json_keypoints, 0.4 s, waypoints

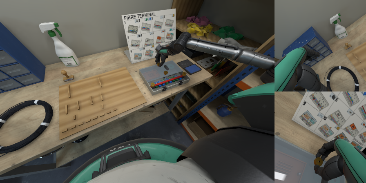R 535 -327 963, 0 2 -100, 100 -1 0, 17, tips 15 33 123, 24 65 125, 6 64 125, -9 41 57, -21 41 52. L 361 378 1301, 0 -1 -100, -99 -16 0, 96, tips 15 12 123, 21 -106 124, 4 -106 125, -13 -107 122, -28 -104 102. Base. Head -18 52. Camera 95 -23 1363, 54 -19 -82, -30 -95 2
{"right": {"points": [535.1, -329.3, 1082.7, 516.3, -327.0, 962.8, 552.9, -327.5, 962.6], "thumb": [15.4, 32.8, 123.2], "index": [23.7, 65.1, 125.1], "middle": [5.7, 63.7, 124.6], "ring": [-9.4, 40.8, 57.2], "little": [-21.3, 40.7, 51.7]}, "left": {"points": [361.3, 378.6, 1421.4, 304.2, 368.3, 1301.4, 418.7, 387.4, 1301.4], "thumb": [15.1, 12.0, 123.1], "index": [21.1, -105.7, 124.2], "middle": [4.0, -106.2, 125.3], "ring": [-12.5, -106.9, 121.5], "little": [-28.1, -104.4, 102.2]}, "base": [0.0, 0.0, 0.000], "head": [-0.307, 0.906]}

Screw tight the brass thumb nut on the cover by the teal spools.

{"right": {"points": [535.8, -328.8, 1081.3, 528.0, -318.9, 961.4, 542.3, -335.2, 961.1], "thumb": [17.9, 45.0, 119.8], "index": [22.4, 56.9, 123.0], "middle": [5.7, 58.2, 122.6], "ring": [-10.3, 42.7, 55.7], "little": [-21.2, 41.2, 51.3]}, "left": {"points": [360.9, 378.7, 1421.5, 303.9, 368.4, 1301.4, 418.3, 387.4, 1301.5]}, "base": [-0.1, 0.0, 0.000]}
